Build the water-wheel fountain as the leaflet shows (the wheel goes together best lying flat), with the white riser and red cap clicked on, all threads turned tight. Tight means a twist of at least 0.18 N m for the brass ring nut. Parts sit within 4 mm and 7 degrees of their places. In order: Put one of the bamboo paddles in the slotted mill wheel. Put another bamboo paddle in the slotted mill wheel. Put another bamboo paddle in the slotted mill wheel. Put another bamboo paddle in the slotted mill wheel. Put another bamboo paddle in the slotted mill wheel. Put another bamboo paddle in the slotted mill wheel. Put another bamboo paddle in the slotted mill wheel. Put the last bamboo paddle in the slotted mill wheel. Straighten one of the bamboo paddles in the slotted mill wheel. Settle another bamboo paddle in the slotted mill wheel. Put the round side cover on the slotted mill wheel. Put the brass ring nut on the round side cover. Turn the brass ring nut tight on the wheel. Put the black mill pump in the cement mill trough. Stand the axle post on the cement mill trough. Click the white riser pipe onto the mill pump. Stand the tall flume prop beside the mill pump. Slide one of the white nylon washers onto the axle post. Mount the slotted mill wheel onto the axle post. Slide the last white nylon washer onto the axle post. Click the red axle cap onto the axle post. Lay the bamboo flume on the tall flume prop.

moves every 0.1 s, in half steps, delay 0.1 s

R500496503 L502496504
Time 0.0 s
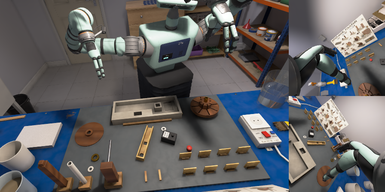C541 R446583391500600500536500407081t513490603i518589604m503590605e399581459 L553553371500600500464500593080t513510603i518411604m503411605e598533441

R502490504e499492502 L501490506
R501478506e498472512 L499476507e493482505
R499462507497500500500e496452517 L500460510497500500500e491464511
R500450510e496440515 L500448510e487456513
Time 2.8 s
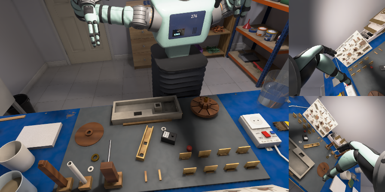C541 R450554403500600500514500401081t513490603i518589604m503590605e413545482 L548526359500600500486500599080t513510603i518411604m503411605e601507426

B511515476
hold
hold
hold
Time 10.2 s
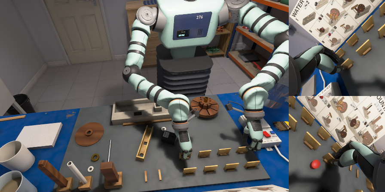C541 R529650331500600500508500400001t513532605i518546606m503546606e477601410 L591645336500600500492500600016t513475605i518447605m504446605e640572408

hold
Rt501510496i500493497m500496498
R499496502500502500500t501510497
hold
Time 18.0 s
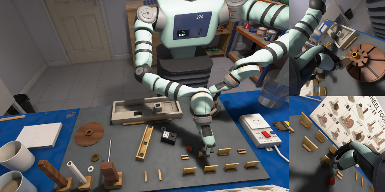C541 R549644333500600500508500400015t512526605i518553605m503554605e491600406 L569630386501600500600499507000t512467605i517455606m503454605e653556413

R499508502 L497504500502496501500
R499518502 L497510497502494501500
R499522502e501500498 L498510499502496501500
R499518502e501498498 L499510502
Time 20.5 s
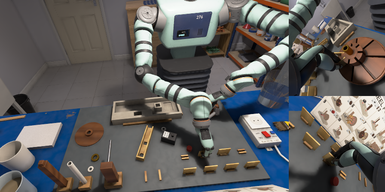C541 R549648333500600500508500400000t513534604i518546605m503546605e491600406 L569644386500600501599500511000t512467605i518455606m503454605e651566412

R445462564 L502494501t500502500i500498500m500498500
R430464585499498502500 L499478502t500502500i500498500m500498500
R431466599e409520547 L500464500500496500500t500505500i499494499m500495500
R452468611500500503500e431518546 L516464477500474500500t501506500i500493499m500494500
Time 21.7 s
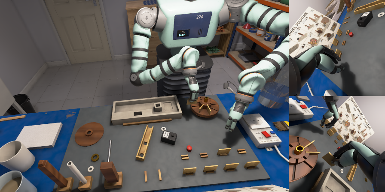C541 R549628392496600499508499400000t513534604i518546605m503546605e485621428 L579639353499600502544499590016t513475605i518446605m503446605e647564410

R516510521 L456510415495426496500
R501514506 L468520450495456496500
R499508502 L484526484496484499500
R500502503 L497518500
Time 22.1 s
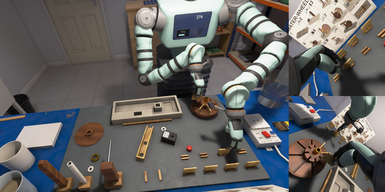C541 R555630398496600499508499400000t513534604i518546605m503546605e492624433 L572642335500600501494499600016t513475605i518447605m503446605e625572404

hold
hold
L500498503
hold
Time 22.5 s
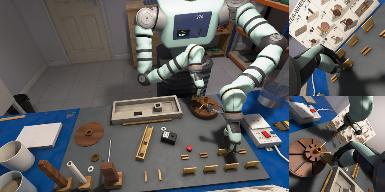C541 R555630398495600499508499400000t513534604i518546605m503546605e491624432 L572644335499600500493500600016t513475605i518447605m503446605e623574404

hold
R502504501495498496500 L500508500501500498500
R500508500492498491500e454472462 L501518498
R497510497492498491500 L500522500
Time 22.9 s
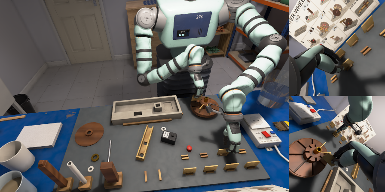C541 R555631398497600497509497400000t513534604i518546605m503546605e489623431 L572645335500600500493500600016t513475605i518447605m503446605e623574404

R498512499495498493500 L499520502
R499510502
R500508503 L500500503
hold
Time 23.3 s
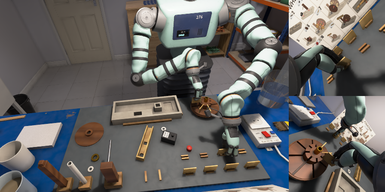C541 R555634397502600493509493401000t513534604i518546605m503546605e482619426 L571650334500600501493499600016t513475605i518447605m503446605e621577405

hold
hold
R502508501 L500496503500502500500t500493499i500505500m501505500
R503520503
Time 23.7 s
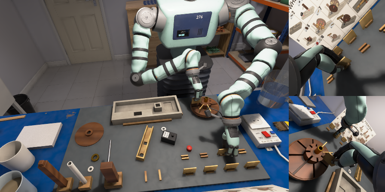C541 R555635397502600493509493401000t513534604i518546605m503546605e482619426 L571650334500600500493500600016t513475605i518447605m503447605e621577405

R505522504 Lt500494500i500505500m500505500
R507518504 Lt500496500i500505500m500505500
R506516502e496492489 Lt500496500i500505500m500505500
R503516503 Lt500495500i500506500m500505500
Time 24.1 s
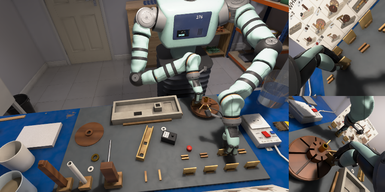C541 R556640397501600493509493401000t513534604i518546605m503546605e481619426 L572650334500600501494499600002t513468605i518453606m504453606e621577405

R499516502 Lt500497499i500502499m500501499
R499514502 Lt500493497i499504497m500501498
R499508502 L500498503500498500500t501489495i499506497m500502498
Lt501489495
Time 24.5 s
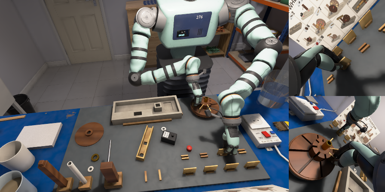C541 R556644397502600493509493401000t513534604i518546605m503546605e480618425 L572650334500600501493499600000t513467605i518455605m503454605e621577405

Lt501490496m500504498
Li500507497
Rt501508497i499496498 L500494500
Rt500503499i500499499m500499499 L502480501e501484496
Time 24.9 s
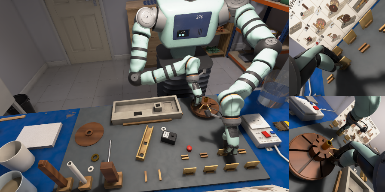C541 R556644397502600493509493401000t513534604i518546605m503546605e480618425 L572650334500600501493499600000t513467604i518455605m503454605e621577405

R499498502t500499500i500501500m500501500 L504466508500502500500
R499496502t500499500i500501500m500502500 L520460535500512500500
R499492502t500498500i500502500m500502500 L540462564500522500500
R502478501t500498500i500503500m500503500 L551462589499532502500
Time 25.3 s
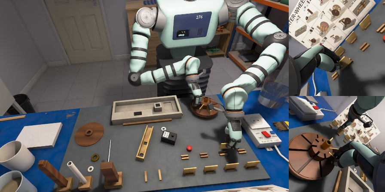C541 R556644397502600494510493401003t513532605i518547605m503548605e480618425 L575643339500600500499500600000t513467604i518455605m503454605e627572404

R497464500t500494500i500506500m500505500 L553464603502536501500
R469458490m500505500e477490494 L541464614503540503500e599460543
R439460473e445472485 L524462618502542501500e584458543
R434474438t500498500e435452472 L501460618503544500500
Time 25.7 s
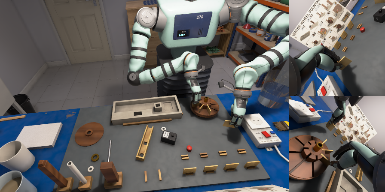C541 R551637395502600493510493401013t512527605i518553605m503553605e478617425 L584636362499600499527502596000t513467604i518455605m503454605e651565412

R444488405502500501500e442440463 L483462615503544500500
R455494388504502501500e459440461 L470468605503542503500
R462496383 L466474591503536503500
R466496381502500501500 L476492558503522500500
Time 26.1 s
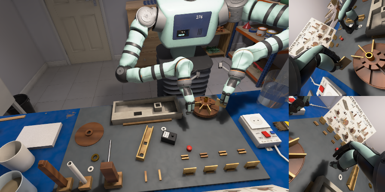C541 R540635374501600496509496400015t512526605i518553605m503554605e466606418 L580628385498600499555502583000t513467604i518455605m503454605e662558419

R466496381502500501500 L490508525
R467498380 L496512507
R473500379501502498500 L499506502
R486506379 L499502502
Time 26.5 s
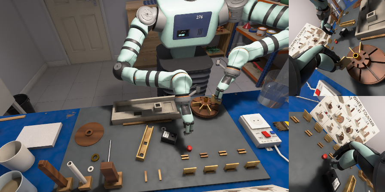C541 R533635351500600498509498400015t512525605i518553605m503554605e466597411 L578630390498600500560501580000t513467604i518455605m503454605e662559419

R497512381500500500500 L500500503
R506520389502500501500
R512526404 L500498503
R510530444 L500498503500502500500
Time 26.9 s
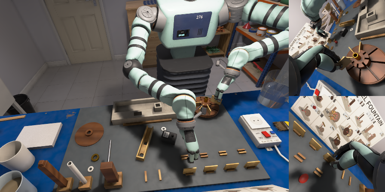C541 R532639321500600501508501400016t512525605i518553605m503554605e479591402 L578630390498600500560501580000t513467604i518455605m503454605e662560419

R504530483
R499518502 L497496503
R499506504
hold
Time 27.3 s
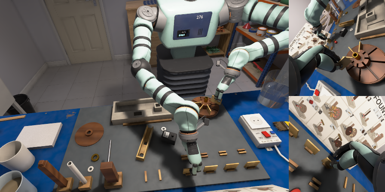C541 R533644316500600500508500400016t512525605i518553605m503554605e489589400 L578630390498600500561501579000t513467604i518455605m503454605e662560419

hold
hold
hold
R499508504500502500500 L500504500496502502500
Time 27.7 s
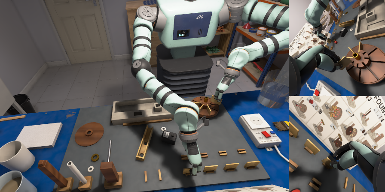C541 R533644316500600500508500400016t512525605i518553605m503554605e489590400 L578630390498600500561501579000t513467604i518455605m503454605e662560419

R498518506 L500510500492506504500
R499520504 L503514500493506502500
R500518503 L502514501496504502500
R499510502 L500510500
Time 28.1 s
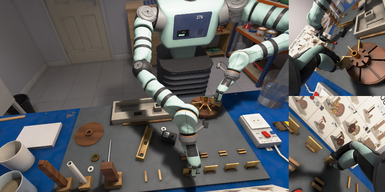C541 R533649316500600500507500400016t512525605i518553605m503554605e490591401 L578633389497600496564505577000t513467604i518455605m503454605e663563420

L499508502
hold
R499496504
L499498502
hold
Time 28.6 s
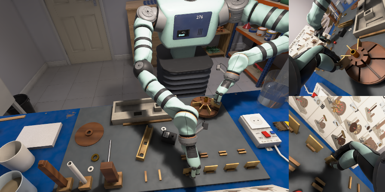C541 R533650316500600500507500400016t512525605i518553605m503554605e491591401 L578635389496600496564506577000t513467604i518455605m503454605e663565421

Rt500504500i500499500m500498500
Rt500506500i500496500m500495500 L497508503t502490497i499508497
R499496502500502500500 L497518503
Rt500505500i500496500m500495500 L496520505
R499496504500498500500t500505500i500496500m500495500 L494520508
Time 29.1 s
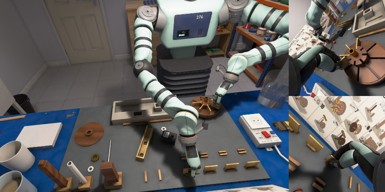C541 R533650316500600500507500400008t513530605i518551605m503550605e491591401 L578638389496600496564505577000t513467604i518455605m503454605e663567421

R499498504500498500500t500505500i500496500m500495500 L495518506
R499498504500502500500i500496500m500497500 L497516503
Rt500502499i500499500m500499499 L499516502
R500496503500498500500t501507498i499498499m500498499 L499514502
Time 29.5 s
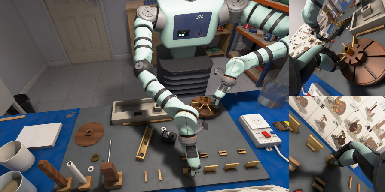C541 R533650316500600500507500400001t513533605i518547605m503546606e491591401 L577642390496600496564505577000t513467604i518455605m503454605e662571421

Rt501511496i499496498m501496498 L499508502
Rt501513495i499494497 L500502503498500499500
Rm500495498
Ri500493498
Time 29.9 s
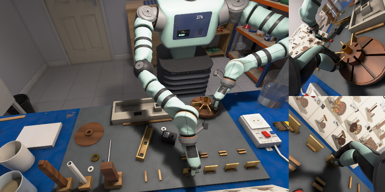C541 R533650316500600500507500400000t513535605i517547605m504547606e491591401 L577644390496600496564506577000t513467604i518455605m503455604e662573421

R499494502t501511496i500493498 Lt501492497i499505498m500502499
R499482502m501494497 L502500501t500497499i500502499m500501500
R501468508500498500500e484488494 Lt500501500i500499500m500499500
R508454528500488500500 L502498501t500501500i500499500m500499500
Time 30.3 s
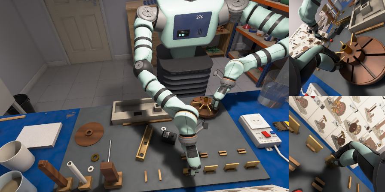C541 R533648316500600500507500400000t513535605i518547605m503546606e491591401 L577644390497600495564506577000t513467604i518455605m503454605e662573421

R518444551498474499500 L502494501t500502500i500498500m500498500
R524438574500462497500 L499478502t500502500i500498500m500497500
R529434591500452497500 L503462503t500505500i500494500m500494500e505466497
R531436598500448497500 L534454494500496500500t500505500i500494500e524450512
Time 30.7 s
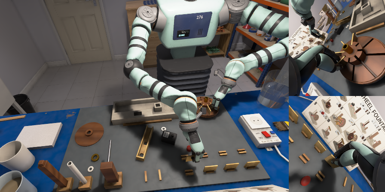C541 R537638326501600499525499403000t513534605i518547605m504546605e478590402 L578643390497600495564506577005t513470604i519453605m503452605e662572421

R535444602501448498500 L563456477500490500500e538446526
R539458607501448498500 L561472439503478500500i499498500e520458511
R539472610501446498500 L543488401503466500500i499499500e487480484
R537484609503446497500 L530494379503462500500m500499500e469490469
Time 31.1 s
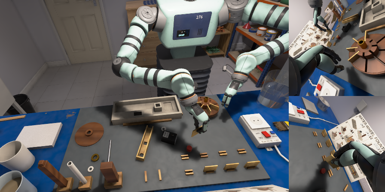C541 R544626348502600498560497420000t513534605i518547605m504546605e466589406 L588635383497600496557505582014t513474604i518447605m503447605e667561424

R536494610503448497500 L521498374503460497500
R538498614503450497500 L518498375503460497500
R541496614501450496500 L515498378501460498500
R541496614500448497500 L505504377498460499500
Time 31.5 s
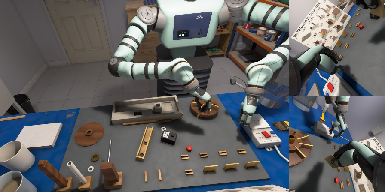C541 R553624372504600499586496449000t513534605i518547605m504546605e462590409 L594635356498600499531502595015t513475604i518447605m503446605e658560416

R541498614501448498500 L491512379500460497500e397526449
R541498614501448498500 L479520384501462498500e375536451
R539498610500450497500 L472526399500468497500e366548465
R531508591501458496500 L480530442497480497500
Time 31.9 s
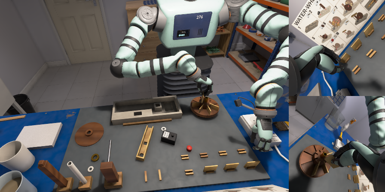C541 R562624397506600500599495485000t513534605i518547605m504546605e464592409 L593638329499600501501499600015t513475604i518447605m503446605e637566406

R524518569501468498500 L491530482
R515520541501480498500 L498520499
R507518516
R502512504
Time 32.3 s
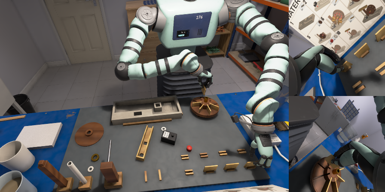C541 R567628411507600501599493509000t513534605i518547605m504546605e469596409 L590644320500600500493500600015t513475604i518447605m503446605e624573404

R500506500
R500502500
hold
R500498503
